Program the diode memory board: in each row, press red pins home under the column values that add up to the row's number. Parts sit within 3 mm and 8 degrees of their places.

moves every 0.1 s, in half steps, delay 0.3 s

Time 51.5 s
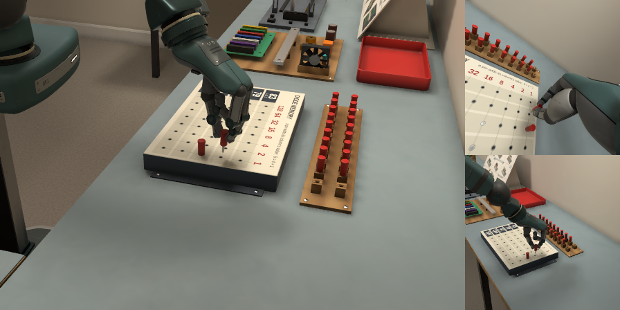C531 R502597425500600500579500438000t515537624i516558625m507545563e420494485

R500500500
hold
R500502500
R498504500
R498510500
R498514500
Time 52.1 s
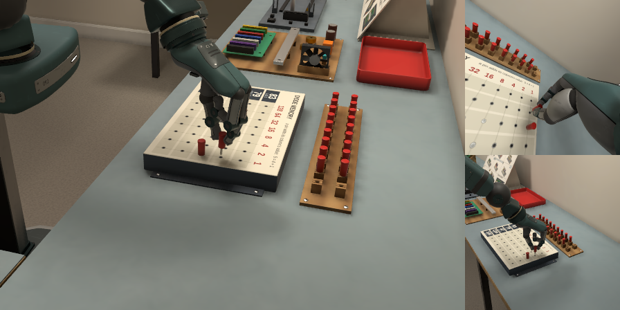C531 R502597425500600500579500438000t515537624i516558625m507545563e420494484

R500516502
R498512502
hold
R498504502
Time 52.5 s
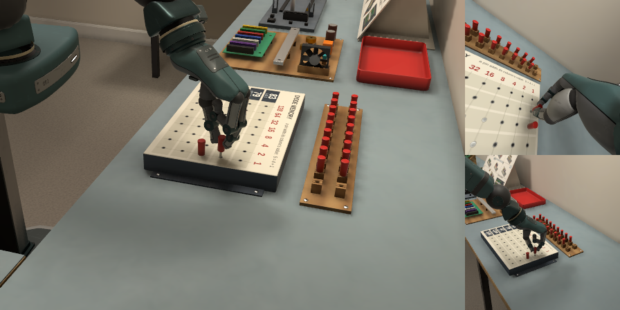C531 R502599425500600500579500438000t515537624i516558625m507545563e421494484

hold
hold
hold
R500506502t503520492i504479491
